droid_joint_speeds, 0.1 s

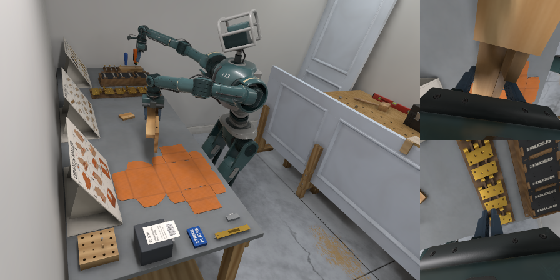R joints 106 75 -90 42 -94 94 152, 411 -711 258, 17 -2 -99, -10 -99 1, 6. L joints 105 11 -109 81 -73 76 140, 490 8 173, 0 -1 -100, -96 26 -1, 58. Torso joints 418. Base. Camera 856 1319 889, -42 -75 -52, -90 41 14

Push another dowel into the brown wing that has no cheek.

[0.01, 0.01, 0.00, 0.02, 0.00, 0.00, 0.01, 1.00, -0.08, -0.02, 0.06, -0.01, -0.11, 0.02, -0.98, 0.84, 0.000, 0.000, 0.000, 0.00]
